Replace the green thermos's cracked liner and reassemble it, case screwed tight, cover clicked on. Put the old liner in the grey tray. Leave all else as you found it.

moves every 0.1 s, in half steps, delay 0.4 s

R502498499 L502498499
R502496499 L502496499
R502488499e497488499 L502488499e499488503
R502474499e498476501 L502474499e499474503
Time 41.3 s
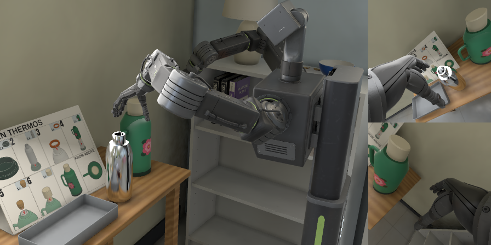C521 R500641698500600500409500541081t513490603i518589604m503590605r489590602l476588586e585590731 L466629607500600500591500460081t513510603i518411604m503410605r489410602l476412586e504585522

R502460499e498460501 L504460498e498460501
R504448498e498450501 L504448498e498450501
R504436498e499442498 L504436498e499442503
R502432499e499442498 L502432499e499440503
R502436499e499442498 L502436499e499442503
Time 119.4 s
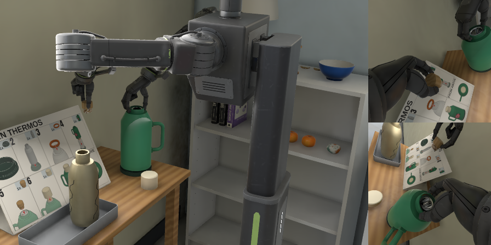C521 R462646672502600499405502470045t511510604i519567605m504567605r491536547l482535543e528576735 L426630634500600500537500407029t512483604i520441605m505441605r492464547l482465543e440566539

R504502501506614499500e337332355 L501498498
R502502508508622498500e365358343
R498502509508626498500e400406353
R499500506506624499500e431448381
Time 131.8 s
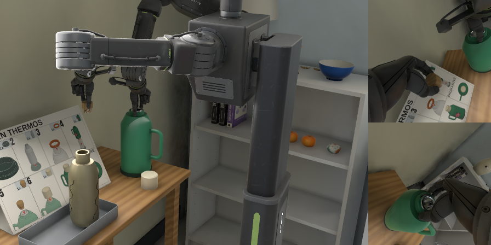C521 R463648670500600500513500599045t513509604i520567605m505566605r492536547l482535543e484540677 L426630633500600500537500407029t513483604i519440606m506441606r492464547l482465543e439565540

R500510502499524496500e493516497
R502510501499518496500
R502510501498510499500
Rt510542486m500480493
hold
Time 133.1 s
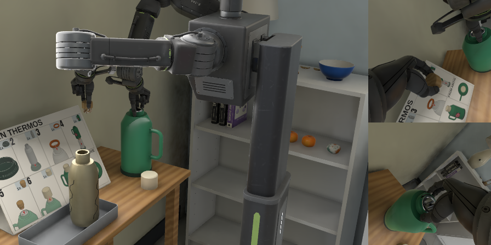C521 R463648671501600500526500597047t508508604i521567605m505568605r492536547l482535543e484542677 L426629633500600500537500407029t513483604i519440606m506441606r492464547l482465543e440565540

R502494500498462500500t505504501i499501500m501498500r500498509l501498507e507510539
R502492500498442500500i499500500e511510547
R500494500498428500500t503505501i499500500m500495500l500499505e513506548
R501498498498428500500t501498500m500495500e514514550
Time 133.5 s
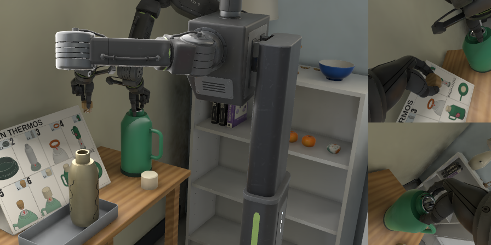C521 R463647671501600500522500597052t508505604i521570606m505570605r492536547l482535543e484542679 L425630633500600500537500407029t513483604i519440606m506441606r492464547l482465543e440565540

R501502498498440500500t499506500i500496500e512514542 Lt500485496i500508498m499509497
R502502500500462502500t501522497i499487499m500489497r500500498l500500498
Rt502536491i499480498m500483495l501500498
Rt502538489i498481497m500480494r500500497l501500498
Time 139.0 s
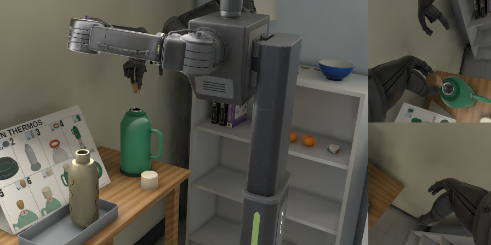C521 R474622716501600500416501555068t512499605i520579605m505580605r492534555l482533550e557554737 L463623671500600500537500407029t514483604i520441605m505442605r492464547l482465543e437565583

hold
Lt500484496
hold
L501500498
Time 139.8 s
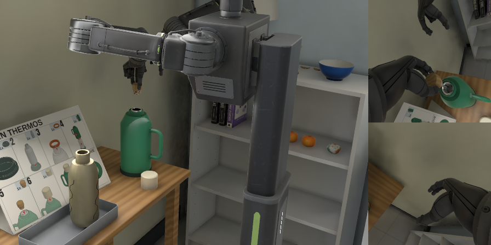C521 R474622716501600500416501555068t512499605i520579605m505580605r492534555l482533550e557554737 L463624671500600500537500407029t513483604i520441605m505441605r492464547l482465543e437565583

L497558497
L500546498e501526504
L501536498
L501528498
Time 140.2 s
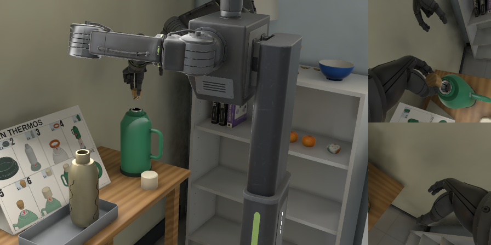C521 R474622716501600500416501555068t512499605i520579605m505580605r492534555l482533550e557554737 L463630671500600499537499407029t513483604i520441605m505441605r492464547l482465543e437568583

L501518498
L501512496
Lm500506499
hold
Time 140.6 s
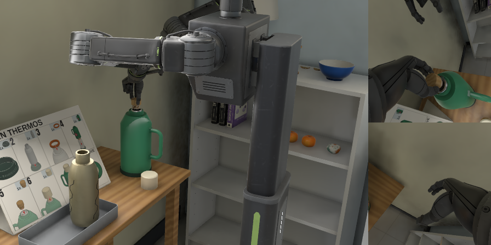C521 R474622716501600500416501555068t512499605i520579605m505580605r492534555l482533550e557554737 L462638671500600500537500407029t513483604i520441605m505441605r492464547l482465543e437574584

hold
hold
L501496496
L501490494
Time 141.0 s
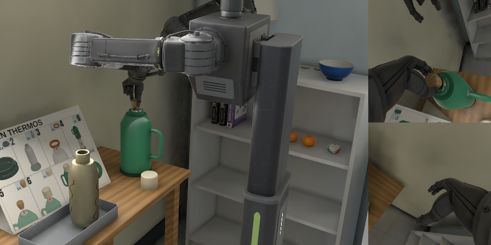C521 R474622716501600500416501555068t512499605i520579605m505580605r492534555l482533550e557554737 L463639671500600500537500407029t513484604i520442605m505442605r492464547l482465543e437575584

L499490494
L501492494
L501498496
L503504495
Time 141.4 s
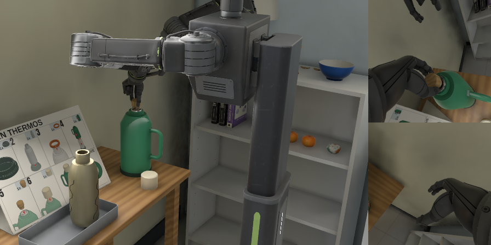C521 R474622716501600500416501555068t512499605i520579605m505580605r492534555l482533550e557554737 L462639671500600500537500407030t513484604i520442605m505442605r492464547l482465543e437575584

L501510496
L501512498
hold
L501504498
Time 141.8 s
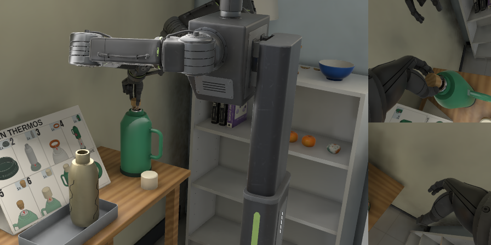C521 R474622716501600500416501555068t512499605i520579605m505580605r492534555l482533550e557554737 L462638670500600500537500407030t513483604i520441605m505441605r492464547l482465543e437574583

hold
hold
hold
hold
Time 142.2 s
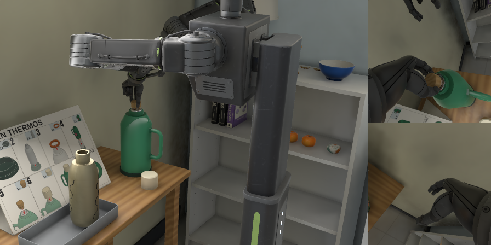C521 R474622716501600500416501555068t512499605i520579605m505580605r492534555l482533550e557554737 L462640670500600500537500407030t513483604i520441605m505441605r492464547l482465543e437576583

hold
L499498496
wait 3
L501508498
L501516498t501488498i499506499m500506498
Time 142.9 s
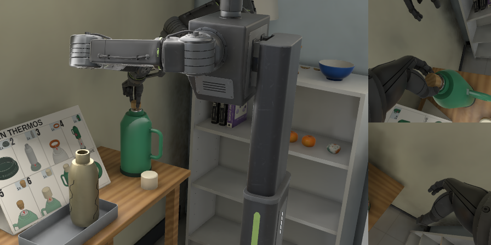C521 R474622716501600500416501555068t512499605i520579605m505580605r492534555l482533550e557554737 L462640670500600500537500407030t513483604i520441605m505441605r492464547l482465543e437576583

Lt500496500i499502500m500502500
L501508496t500501500i500499500m500499500
L501502496500498500500t500501500i500499500m500499500
L501496496t500501500i500498500m500498500
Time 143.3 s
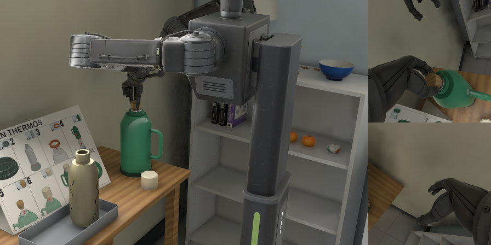C521 R474622716501600500416501555068t512499605i520579605m505580605r492534555l482533550e557554737 L462641670500600500537500407030t513483604i520441605m505441606r492464547l482465543e437576583

L501474498t500502500i500498500m500497500
L503452495502498500500e497466497
L510442481502488501500t500507500i500492500m500491500r500500501l500501502
L518448463500474502500t500512500i500487500m500487500r500500503l500501505
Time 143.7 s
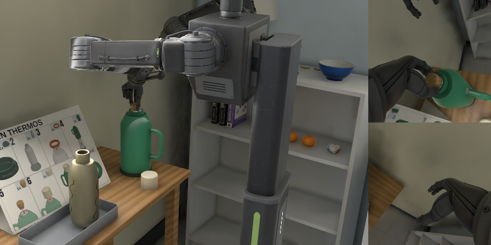C521 R474622716501600500416501555068t512499605i520579605m505580605r492534555l482533550e557554737 L462643670500600499538499407033t513485604i521439606m505440606r492464547l482465543e437578583

L527464449500464500500t500516500i500483500m500484499r500501503l500500503e499478494
L531482439500456500500t500514500i499486500m500486499r500502505l500500502e501470504
L534494435500454500500t500507500r500502504l500500501e506456517
L534498435500452500500r500501504e511444528
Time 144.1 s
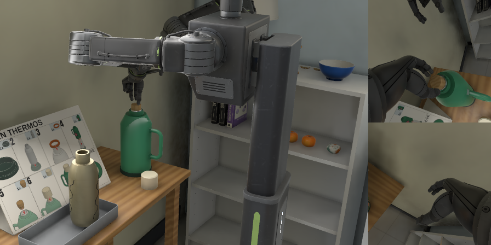C521 R474622716501600500416501555068t512499605i520579605m505580605r492534555l482533550e557554737 L463636669500600500541500409044t513490605i521433606m505433606r492464548l482466544e437574583

L535502432498452500500r500500502l500500501e515440538
L535508432498450500500r500500502l500500501e525426554
L535520432498450500500r500500501l501501503e539416571
L534534433498452500500l501501502e551420585
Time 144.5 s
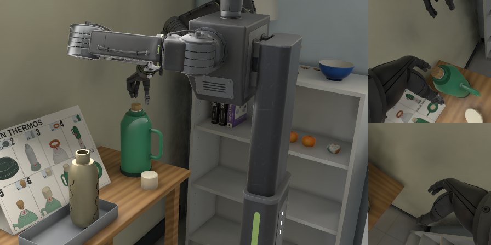C521 R474622716501600500416501555068t512499605i520579605m505580605r492534555l482533550e557554737 L468632659500600501562500422076t513505605i520417606m505417605r492466553l481466547e437569582

L527562438498456500500e554456592
L521590448499464502500e549506593
L513616466499476502500e536552584
R499498496 L508628480
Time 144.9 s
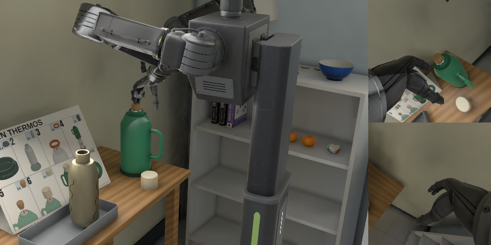C521 R474622716501600500416501555068t512499605i520579605m505580605r492534555l482533550e557554737 L474634648501600501582500443076t513505605i520417606m505416605r492466555l482467549e440557590

L504636491
L503638493500498500500
L503636495e504634501
L503630497e502636481
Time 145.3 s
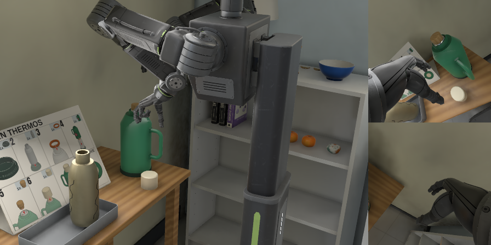C521 R474622716501600500416501555068t512499605i520579605m505580605r492534555l482533550e557554737 L477650641500600500591500459076t513505605i520417606m505416605r492466556l482467550e448555605

L503612495e501620471
L501588496e503596469
L501554496e503558479
Le501528487
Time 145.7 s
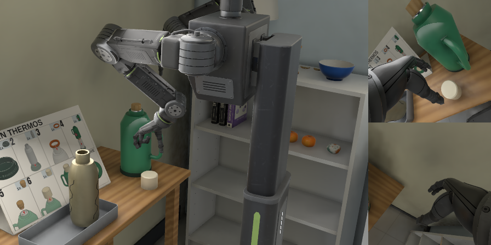C521 R474622716501600500416501555068t512499605i520579605m505580605r492534555l482533550e557554737 L478674641500600500592500461076t513505605i520417606m505416605r492466556l482467550e450575611

hold
hold
hold
L499514496e499520486
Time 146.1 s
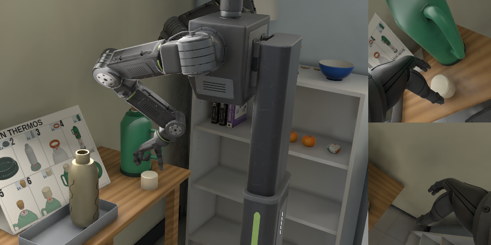C521 R474622716501600500416501555068t512499605i520579605m505580605r492534555l482533550e557554737 L478687641500600500592500461076t513505605i520417606m505416605r492466556l482467550e450593607

L499530496t500498500i500501500m500503501e498536476
L499540496t500496500i500504500m500505501e501550467
L501542496m500505500e504554464
L501542498t500497500i500503500m500504500e506554464
L501540496t500497500i500503500m500504500e508550465
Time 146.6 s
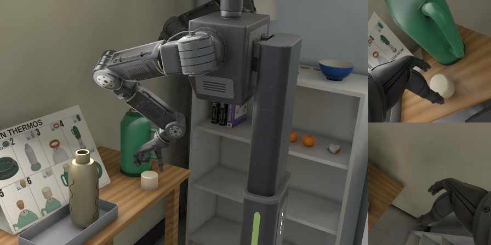C521 R474622716501600500416501555068t512499605i520579605m505580605r492534555l482533550e557554737 L478689640500600500592500461076t513505605i520417606m505416605r492466556l482467550e450595606

L501528496t500497500i500503500m500505500e506536474
Lt500497500i500503500m500505500
Lt500497500i500503500m500505500
Lt500497500i500503500m500505500
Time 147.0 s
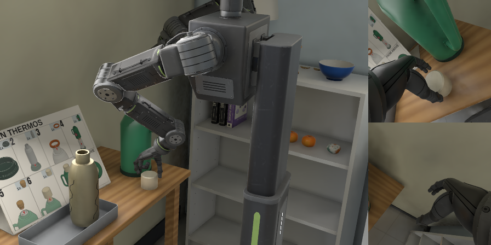C521 R474622716501600500416501555068t512499605i520579605m505580605r492534555l482533550e557554737 L478696640500600500592500461067t513500605i520421606m505422606r492466556l482467550e451604600

Lt500502500i500503500m500500499
Li500503500
Lt500501500i500503500
Lt500501500i500503500
